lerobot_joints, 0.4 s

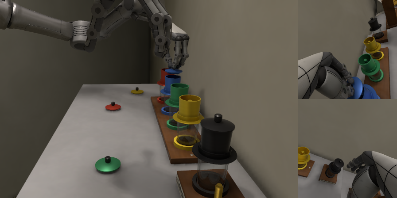R joints 85 58 -56 101 -114 92 -113, 644 -161 296, 0 0 -100, 99 -17 0, 104, tips 9 -10 133, 25 112 135, 7 113 135, -11 113 131. L joints 52 49 -29 95 69 -73 2, 747 248 190, 6 -6 -100, -76 64 -8, 4, tips 17 -39 134, 26 -59 135, 7 -60 135, -11 -47 60. Torso joints 679. Camera 704 -569 344, -4 95 -32, 100 5 2
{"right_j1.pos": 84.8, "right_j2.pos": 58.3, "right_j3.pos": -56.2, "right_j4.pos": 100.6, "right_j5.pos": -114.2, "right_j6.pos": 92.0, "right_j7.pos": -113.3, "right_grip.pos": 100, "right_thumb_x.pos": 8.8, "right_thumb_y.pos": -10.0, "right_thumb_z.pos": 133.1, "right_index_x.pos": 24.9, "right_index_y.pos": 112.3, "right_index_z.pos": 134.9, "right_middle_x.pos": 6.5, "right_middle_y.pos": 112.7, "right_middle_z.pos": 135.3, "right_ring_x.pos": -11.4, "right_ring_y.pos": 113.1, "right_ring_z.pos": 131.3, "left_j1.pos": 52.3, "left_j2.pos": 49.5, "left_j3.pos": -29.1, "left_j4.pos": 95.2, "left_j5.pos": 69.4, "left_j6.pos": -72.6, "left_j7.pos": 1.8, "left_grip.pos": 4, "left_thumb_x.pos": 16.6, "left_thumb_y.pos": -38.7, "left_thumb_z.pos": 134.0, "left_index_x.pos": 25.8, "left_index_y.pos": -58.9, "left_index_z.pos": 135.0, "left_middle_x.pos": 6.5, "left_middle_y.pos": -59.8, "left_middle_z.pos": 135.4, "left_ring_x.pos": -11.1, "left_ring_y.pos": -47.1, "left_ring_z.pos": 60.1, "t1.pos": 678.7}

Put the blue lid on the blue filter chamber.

{"right_j1.pos": 84.8, "right_j2.pos": 58.3, "right_j3.pos": -56.2, "right_j4.pos": 100.6, "right_j5.pos": -114.2, "right_j6.pos": 92.0, "right_j7.pos": -113.3, "right_grip.pos": 100, "right_thumb_x.pos": 8.8, "right_thumb_y.pos": -9.9, "right_thumb_z.pos": 133.1, "right_index_x.pos": 24.9, "right_index_y.pos": 112.2, "right_index_z.pos": 134.9, "right_middle_x.pos": 6.5, "right_middle_y.pos": 112.7, "right_middle_z.pos": 135.4, "right_ring_x.pos": -11.4, "right_ring_y.pos": 113.1, "right_ring_z.pos": 131.4, "left_j1.pos": 50.8, "left_j2.pos": 49.1, "left_j3.pos": -29.5, "left_j4.pos": 95.1, "left_j5.pos": 68.5, "left_j6.pos": -71.2, "left_j7.pos": 1.2, "left_grip.pos": 0, "left_thumb_x.pos": 14.6, "left_thumb_y.pos": -49.7, "left_thumb_z.pos": 131.0, "left_index_x.pos": 24.7, "left_index_y.pos": -54.9, "left_index_z.pos": 133.7, "left_middle_x.pos": 6.2, "left_middle_y.pos": -54.0, "left_middle_z.pos": 133.0, "left_ring_x.pos": -11.0, "left_ring_y.pos": -46.5, "left_ring_z.pos": 60.0, "t1.pos": 678.7}
